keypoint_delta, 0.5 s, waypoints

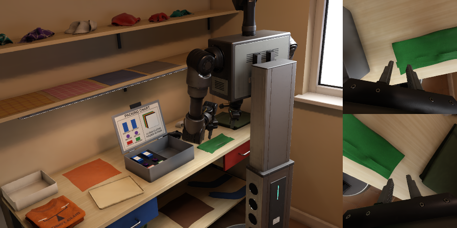R 335 869 1967, -11 96 27, -3 -27 96, 33. L 153 877 1811, -13 98 15, 96 8 28, 33. Base. Camera 1746, -3 36 93, 100 7 0

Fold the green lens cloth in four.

R451522534497498465550518456 L473520535511500490524506463 B500500500
